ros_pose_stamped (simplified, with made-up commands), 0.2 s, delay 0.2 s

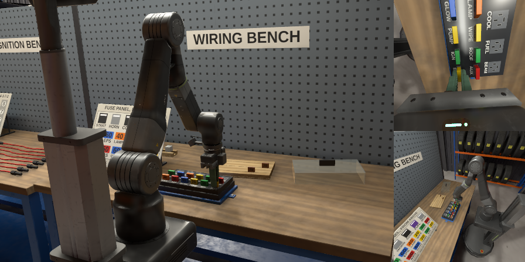R 432 -60 70, 0 -1 -100, 100 0 0, 8. Base. Camera -799 -688 659, 84 47 -27, 47 -88 -6
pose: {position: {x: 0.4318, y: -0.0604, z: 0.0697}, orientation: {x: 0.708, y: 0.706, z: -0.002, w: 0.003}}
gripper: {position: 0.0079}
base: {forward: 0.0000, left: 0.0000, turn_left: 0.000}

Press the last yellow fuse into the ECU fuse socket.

pose: {position: {x: 0.4312, y: -0.0606, z: 0.0620}, orientation: {x: 0.709, y: 0.706, z: 0.002, w: 0.000}}
gripper: {position: 0.0000}
